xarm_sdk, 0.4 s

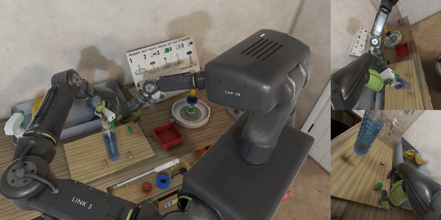R 605 -129 863, 4 6 -100, 51 86 7, 22, tips 17 21 106, 16 73 108, 6 44 74, -10 40 66, -22 39 59. L 519 20 1087, 0 1 -100, -4 100 1, 22, tips 16 -27 124, 22 -64 126, 4 -64 125, -13 -63 122, -27 -61 109. Base. Camera -39 350 1694, 48 -55 -68, -75 -67 1
right.set_servo_cartesian([605.0, -128.6, 862.9, 175.9, 0.2, 149.0])
right.set_gripper_position(196)
right.move_thumb(16.5, 21.0, 106.1)
right.move_index(16.5, 72.7, 107.9)
right.move_middle(6.1, 43.7, 74.3)
right.move_ring(-9.9, 40.1, 65.9)
right.move_little(-21.7, 39.2, 59.3)
left.set_servo_cartesian([519.3, 20.0, 1087.4, 179.4, 0.2, -177.9])
left.set_gripper_position(193)
left.move_thumb(15.8, -27.3, 124.2)
left.move_index(21.6, -64.4, 125.5)
left.move_middle(4.1, -63.9, 125.1)
left.move_ring(-12.6, -63.0, 121.8)
left.move_little(-26.8, -61.5, 109.3)
base.move(0.0, 0.0, 0.0)

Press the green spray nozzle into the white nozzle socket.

right.set_servo_cartesian([604.9, -125.7, 835.3, 175.9, 0.2, 149.0])
right.set_gripper_position(198)
right.move_thumb(16.4, 20.8, 106.2)
right.move_index(16.4, 72.7, 107.5)
right.move_middle(6.1, 43.8, 74.7)
right.move_ring(-10.0, 40.2, 66.3)
right.move_little(-21.3, 39.2, 59.7)
left.set_servo_cartesian([519.4, 19.9, 1087.3, 179.6, 0.3, -177.9])
left.set_gripper_position(63)
left.move_thumb(14.8, -59.7, 111.2)
left.move_index(19.9, -44.2, 118.5)
left.move_middle(4.9, -53.7, 121.3)
left.move_ring(-11.9, -60.0, 120.5)
left.move_little(-26.8, -59.5, 109.0)
base.move(0.1, 0.0, 0.0)
